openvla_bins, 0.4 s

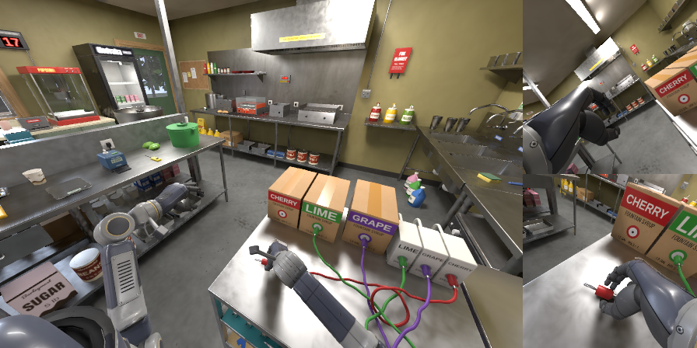R 27 338 667, -32 75 58, 28 -51 81, 29, tips 15 25 124, 24 69 126, 6 69 125, -10 40 66, -21 39 59. L -227 93 612, 34 31 89, -33 92 -20, 29, tips 15 -25 125, 24 -69 126, 7 -69 125, -10 -40 66, -22 -39 59. Base. Camera 638, 0 -87 -49

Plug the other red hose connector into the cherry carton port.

128 128 128 128 128 128 53 128 131 128 128 123 128 128 124 128 128 128 128 128 128 128 128 128 128 128 128 128 78 128 128 128 128 128 128 128 128 128 128 128 128 128 128 128 128 128 128
